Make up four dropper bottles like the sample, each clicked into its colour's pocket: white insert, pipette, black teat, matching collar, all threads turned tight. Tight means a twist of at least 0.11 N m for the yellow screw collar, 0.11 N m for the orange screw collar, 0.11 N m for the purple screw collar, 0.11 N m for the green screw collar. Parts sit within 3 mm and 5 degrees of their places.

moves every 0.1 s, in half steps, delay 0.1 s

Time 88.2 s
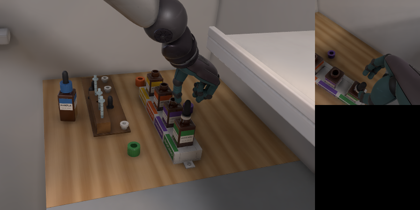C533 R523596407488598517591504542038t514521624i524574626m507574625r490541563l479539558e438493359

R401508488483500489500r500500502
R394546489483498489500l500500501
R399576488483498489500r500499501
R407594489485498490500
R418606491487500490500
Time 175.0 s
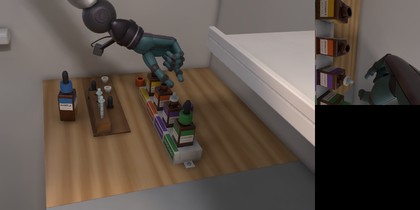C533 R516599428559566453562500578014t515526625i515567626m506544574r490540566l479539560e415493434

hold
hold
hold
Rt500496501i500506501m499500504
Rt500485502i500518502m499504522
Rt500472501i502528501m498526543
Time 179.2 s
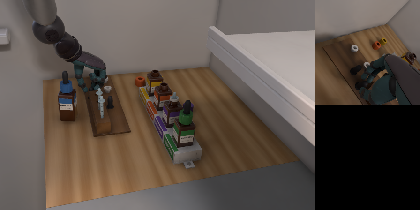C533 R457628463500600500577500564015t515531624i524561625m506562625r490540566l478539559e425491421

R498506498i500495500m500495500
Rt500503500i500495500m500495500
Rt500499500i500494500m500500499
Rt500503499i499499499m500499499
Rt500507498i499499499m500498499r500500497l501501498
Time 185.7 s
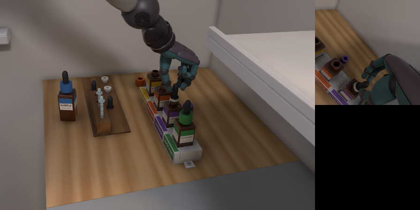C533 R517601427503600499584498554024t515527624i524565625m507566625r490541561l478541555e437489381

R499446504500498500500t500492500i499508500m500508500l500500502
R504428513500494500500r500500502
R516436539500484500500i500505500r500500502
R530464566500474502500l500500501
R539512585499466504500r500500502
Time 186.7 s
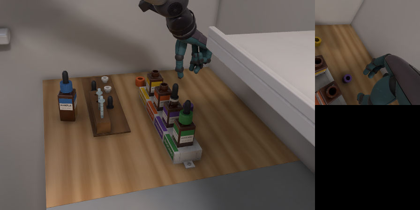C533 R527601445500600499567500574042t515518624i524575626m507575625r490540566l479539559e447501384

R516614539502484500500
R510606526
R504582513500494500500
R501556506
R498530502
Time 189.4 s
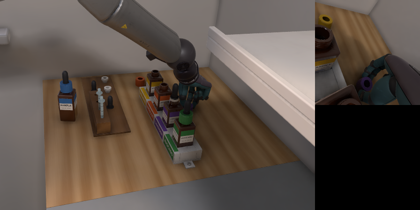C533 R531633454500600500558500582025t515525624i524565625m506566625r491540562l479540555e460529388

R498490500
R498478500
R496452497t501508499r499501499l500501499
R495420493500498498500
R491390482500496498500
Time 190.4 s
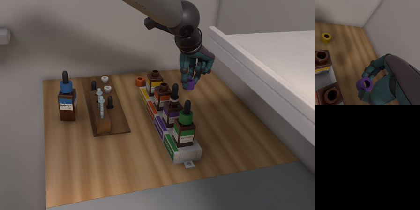C533 R528607448500600500553500585025t515525625i524565625m506566625r490542558l478541552e453510380

R455388416500476502500
R452404407500474502500
R455448414500476502500
R466514436500482502500
R478558462
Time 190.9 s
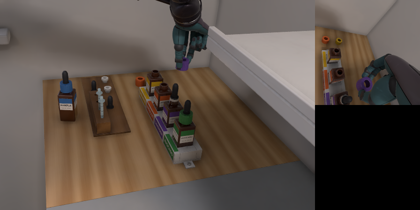C533 R520586431500600500539500592025t515525625i524565625m506566625r490542558l478541552e443497365

R488570484
R495550493500498500500
hold
hold
hold
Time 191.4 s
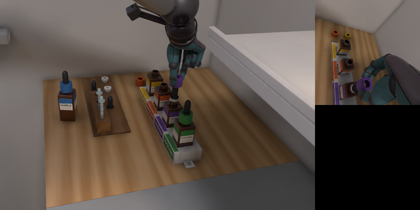C533 R517596427499600500534501594025t515525625i524565625m506566625r490542558l478541552e445501360

hold
R498504500
R496510499
R496514499
R496514501
R498512500
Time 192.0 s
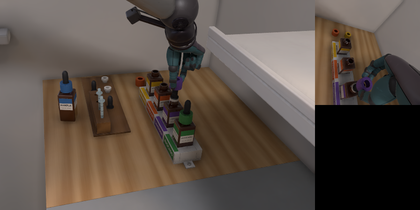C533 R517598427499600500534501594025t515525625i524565625m506566625r490542558l478541552e446502360

R498512500
R498518500
R496528499
R496534499
R496536499
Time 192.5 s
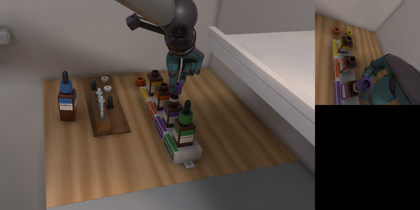C533 R517602427499600500534501594025t515525625i524565625m506566625r490542558l478541552e447504360

R498528500
R498520500
hold
R496504499
hold
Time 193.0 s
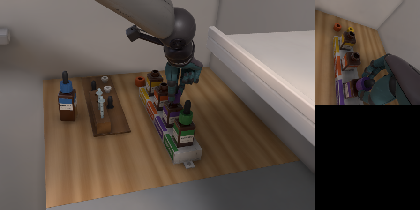C533 R517607427499600500534501594025t515525625i524565625m506566625r490542558l478541552e449508360

hold
R496502499500546500500t502510497m500496499r500501500
R496502499500590498500t502515496i499494498m500494498r500501499
R494502499500614498500i499493498
R494502497500614498500l500500499
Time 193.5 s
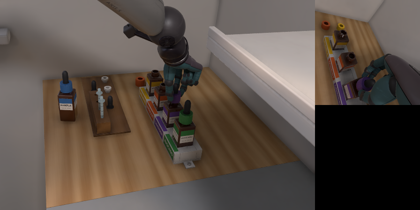C533 R517607427499600500558501582024t515525624i524564625m506565625r490542557l478541552e447503363

R494502497500606498500t503515496i499494499r500501499
R496502497500600498500
R496500497498594498500e429482720
R496500497498590500500
R496500497498594500500
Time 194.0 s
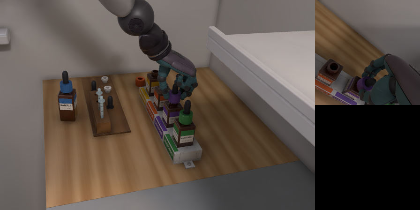C533 R517608427499600500597500525024t515527624i524565625m506566625r490543556l478541551e436490398

R496500497498602500500e406572724
R496500499498608498500
R498498500498620498500
R498498500498634498500
R498498502496644499500
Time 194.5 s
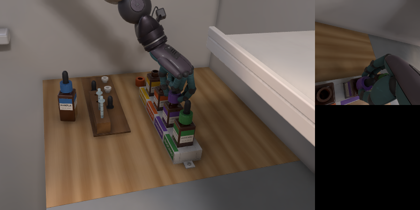C533 R517608426499600501589501455024t517527624i524565626m506566625r490543556l478541551e420503439

R498498502496650499500
R498500502496650499500
R496500499498648500500t501512497
R496500499498612500500t501505499i500497499m500497499
Rt501499500i500501500m500501500
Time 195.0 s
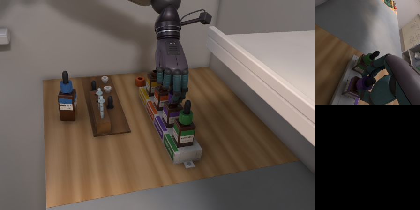C533 R517608427501600500510500400024t516526624i524565626m506566625r490543556l478541551e424530450

Rt501497500i500503500m500503500
R496498499500504502500t501495500i500505500m500505500
R498500500502464500500t500494500i499508500m500506500r500498503l500500502
R498498498502418500500t499497500r500499503l500499503
R498498500502378500500i500503500m500502500r500498506l501498506
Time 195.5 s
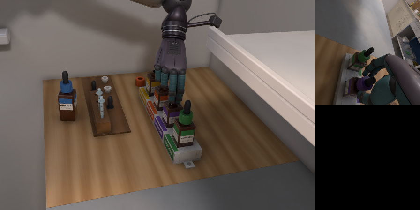C533 R517608427500600500500500400037t516521624i524572626m506572625r490542558l478541552e430534446

R496496497500360500500
R494496497498352498500i500499500l500500503
R494498497498352498500r500500502l500500502
R494500497498360498500r500500502l500500502
R496500497498370498500
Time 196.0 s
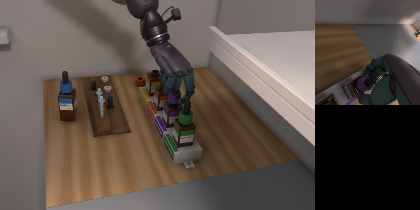C533 R517608427499600501581502442038t515520624i524574626m506573625r490541563l478540558e417514448

R498498500501382496500r500500502
R500494502503394496500l501500501
R502490502503404496500r500499501
R502486502503410496500r500499501
R502488502503410496500e571496280
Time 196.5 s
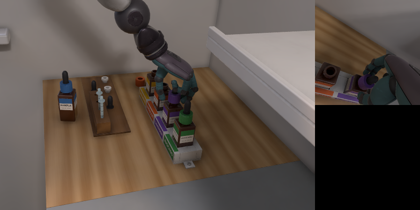C533 R516609426498600499599502515038t515520624i524574626m506573625r490541566l479539559e431492414

R502488500503406496500e564524285
R504488501504402499500e559550297
R504490501504390499500
R504488499504376499500
R505490495504362499500
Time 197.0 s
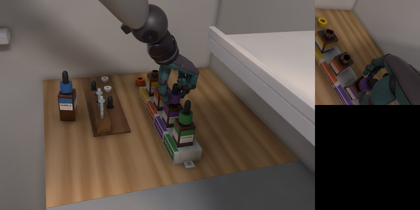C533 R516609428499600498568502573038t515520624i524574626m506573625r490540566l479539560e444496374

R503490492504356499500
R502494490504352501500
R499496492504352501500i500498500m500499500
R499498492504380503500t500504501i500494500m500495500
R497498493502426502500
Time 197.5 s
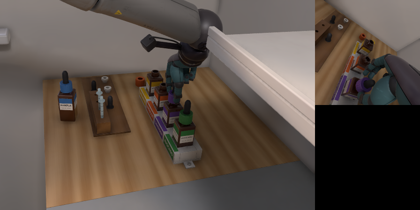C533 R517608427501600500476501597037t515520624i524573626m506573625r490540566l479539560e455521360

Rt500504500i500494500m500495500
Rt499506500i500494500m500495500
Rt500506500i500494500m500495500
Rt500501500i500498500m500499500
Rt501506498i499496498m500498498r500500499l500500499
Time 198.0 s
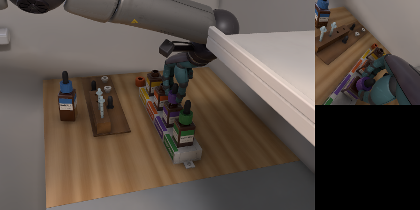C533 R517608427500600500455500589026t515525625i524566626m506566626r490540566l479539560e459528366

Rt501512497i499494498m500495498r500500497l500500497
R498500500500512500500t501515495i499492497m500494497
R498498500500550500500t501514496r500500497
R498498500500594500500t501515496i499491498m499493498r500500497l501501498
R496496499500628498500l501501498
R496498499500644498500r500500497l501501498
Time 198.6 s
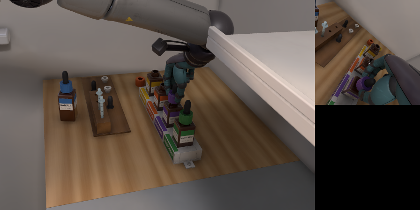C533 R517608427499600500474500597024t515526624i524565625m507565624r491540562l479540556e456524361

R496500499500650498500r500500497l500500498
R496500499500646498500
R496500497500632498500t503516496i498493498r499501497l500500498
R496500497500616498500
R496500497500604498500
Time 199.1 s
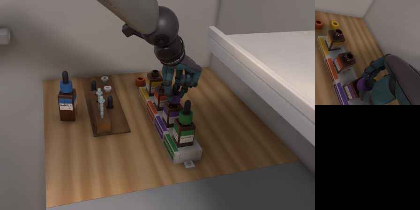C533 R517608427499600499566501575024t513526624i524564626m506565625r490540558l479540553e445499368

R496500497500596498500t505515497r500501499l500501499
R496500497498590498500
R496500499498586500500e421512718
R496500499498588500500t502514497i499490497r500502499l500501499
R498500500498596500500e409576714
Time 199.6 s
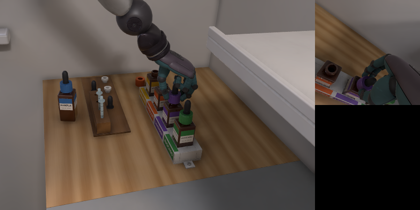C533 R517608426499600501599500517024t516527624i524566626m506566625r490541557l478541552e433490407

R498498500496606499500
R498498502496620499500e416640687
R497496504496634499500
R497498504496644499500t499514496
R497498504496648499500
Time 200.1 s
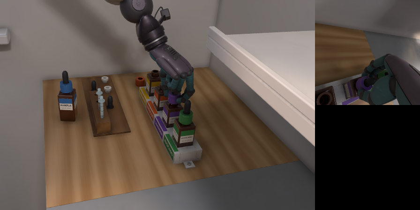C533 R517608426499600502583502445024t517526625i524565626m506565625r490543556l478542551e418509445

R497498504496648499500
R496498501496646501500t501513496i498493498m500496498
R496498501496612501500t501505499i499497499m500498499
Rt501499500i500501500m500500499
R496498501500524502500t501497500i501503500m500502500
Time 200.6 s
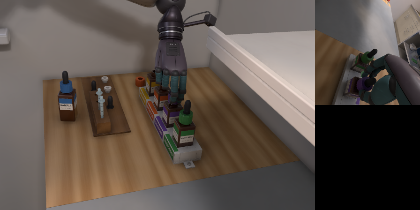C533 R517608426501600500500500400025t514526624i524565625m506566625r490543556l478542551e428533448

R496498501500500502500t502495500i500505500m500504500
R496498501502460502500t501494500i500508500m500507500r500499504l501498502
R498500500500416502500t500497500l500499503
R498498500500378500500i500503500r500498507l501498506
R496498499500360500500m501501500l500499504
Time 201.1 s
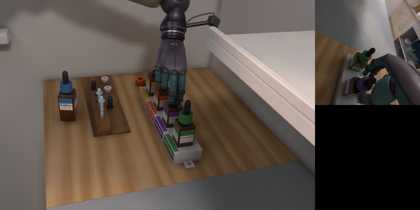C533 R517608427500600500506500400038t515519624i524573626m506572625r490542559l478541553e427532448

R494498499498352500500r499500503
R494500497498352500500r500500502l500500502
R496500497498358498500r500500502
R496500497500368498500
R498498502501380496500r500500502l500500501
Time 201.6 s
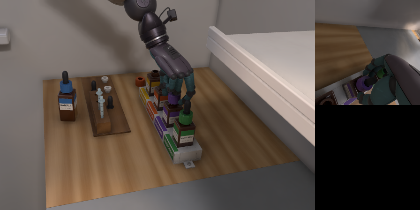C533 R517609426498600500586502449039t515520624i524573626m507573625r490541564l478540558e418509445

R499494504503394496500r500499501
R501490504503404496500
R501488504503410496500l501499501
R502488502503412496500e571494282
R502488502503408496500e564522285
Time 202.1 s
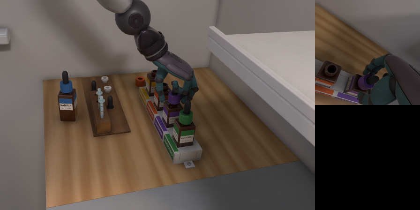C533 R516610426498600499598502520039t515520624i524573626m507573625r490540566l478540559e434491406

R504488501504406499500e557548294
R502490500504394499500
R504488499504380499500
R505490497504364499500
R505490493504356499500
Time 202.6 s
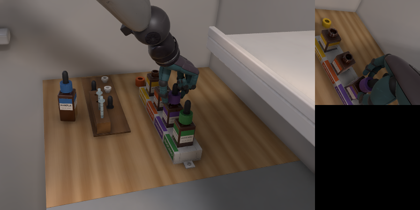C533 R516609427499600498564502577039t515520624i524573626m507573625r490540566l479539560e446500367

R503492492504352499500
R501496492504352501500
R499498494504376501500t500505500i499494500m500496500
R497498493502422502500
Rt500505500i500494500m500496500
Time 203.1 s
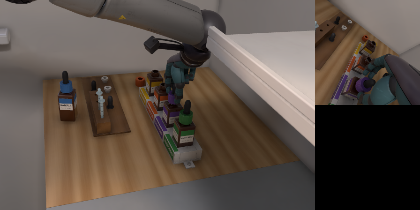C533 R517608427501600500471501596037t515520624i524572626m507573625r490540566l479539560e457526361

Rt500499500i500494500m500496500
R496498497i500494500m500496500
Ri500499500m500496500
Rm500495500
Rt500502500i500497499m499500500
